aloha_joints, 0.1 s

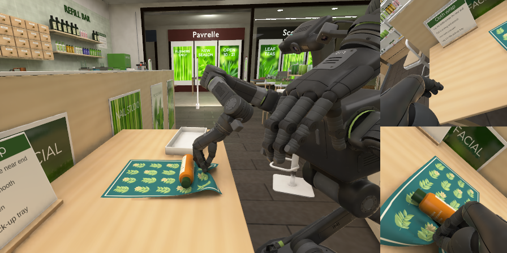R joints 129 18 -106 117 -108 86 -66, 486 -23 33, 0 0 -100, 97 -24 0, 0, tips 15 46 123, 25 48 125, 2 49 126, -13 47 122, -28 49 109. L joints 148 75 -87 116 95 -97 41, 429 340 239, 0 0 -100, -100 0 0, 96, tips 15 12 123, 21 -106 124, 4 -106 125, -13 -107 122, -28 -104 102. Torso joints 127. Base. Camera 649 594 350, -18 -95 -26, -98 19 -1
[2.589, 1.317, -1.525, 2.026, 1.667, -1.700, 0.717, 1.00, 0.015, 0.012, 0.123, 0.021, -0.106, 0.124, 0.004, -0.106, 0.125, -0.013, -0.107, 0.122, -0.028, -0.104, 0.102, 2.253, 0.308, -1.858, 2.037, -1.881, 1.503, -1.153, 0.00, 0.015, 0.046, 0.123, 0.025, 0.048, 0.125, 0.002, 0.049, 0.126, -0.013, 0.047, 0.122, -0.028, 0.049, 0.109, 0.127, 0.000, 0.000, 0.000]

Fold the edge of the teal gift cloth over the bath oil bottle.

[2.589, 1.317, -1.525, 2.026, 1.666, -1.700, 0.717, 1.00, 0.015, 0.012, 0.123, 0.021, -0.106, 0.124, 0.004, -0.106, 0.125, -0.013, -0.107, 0.122, -0.028, -0.104, 0.102, 2.263, 0.314, -1.850, 2.025, -1.868, 1.503, -1.175, 0.00, 0.018, 0.065, 0.114, 0.020, 0.036, 0.120, 0.005, 0.041, 0.122, -0.013, 0.047, 0.122, -0.028, 0.050, 0.109, 0.127, 0.000, 0.000, 0.000]
